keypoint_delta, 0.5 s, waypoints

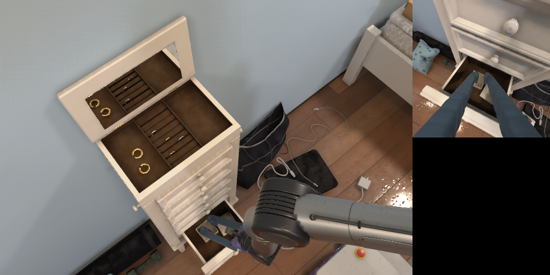R -62 1554 337, -45 82 34, 54 -5 84, 23. Camera 1912, -4 90 43, 100 5 0

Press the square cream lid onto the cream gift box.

R521495525504512435484508481
